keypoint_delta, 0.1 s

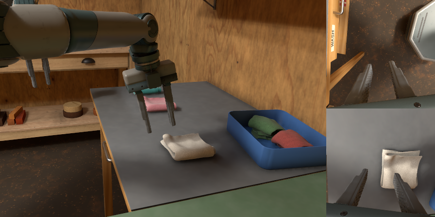R 2 312 704, 21 98 7, 94 -22 27, 58. L -443 290 1005, 6 100 4, -79 7 -61, 38. Base. Camera 1203, 1 35 94, 100 -3 0

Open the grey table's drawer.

R507501494504500499501498506 L500500500 B500500500
